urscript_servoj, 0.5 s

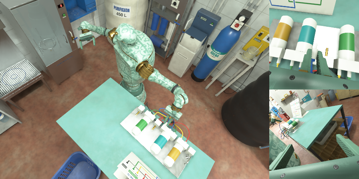R joints -11 52 50 133 -79 92 -51, 331 -286 217, 33 89 -31, 86 -41 -29, 110. L joints -43 37 102 120 -139 119 -60, 172 638 171, 56 25 -79, 23 -96 -15, 14. Torso joints 283. Base. Camera 636 741 1186, -36 -38 -85, -82 56 9
servoj([-0.2007, 0.9027, 0.8657, 2.3190, -1.3728, 1.6092, -0.8876]) # right
rq_move(0) # right
servoj([-0.7435, 0.6389, 1.7852, 2.1025, -2.4253, 2.0855, -1.0439]) # left
rq_move(223) # left
set_torso([0.283])
set_base([0.000, 0.000, 0.0000])

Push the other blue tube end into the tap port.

servoj([-0.2018, 0.9023, 0.8633, 2.3188, -1.3744, 1.6081, -0.8887]) # right
servoj([-0.8497, 0.5762, 1.9071, 1.7679, -2.3812, 2.0125, -1.4357]) # left
rq_move(255) # left
set_base([0.000, 0.000, 0.0002])
